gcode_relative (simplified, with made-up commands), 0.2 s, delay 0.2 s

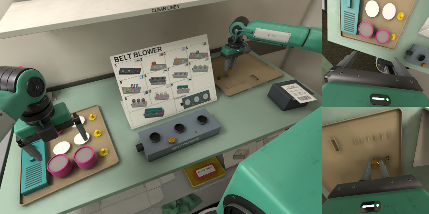R 631 -419 64, -1 1 -100, 11 99 0, 23. L 492 388 187, 0 0 -100, 0 -100 0, 110. Base. Camera 96 294 610, 62 -35 -70, -52 -85 -4

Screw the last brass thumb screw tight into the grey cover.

T1 G91 G1 X-40.3 Y36.6 Z16.6 A0.2 B0.1 C8.9 S0.3
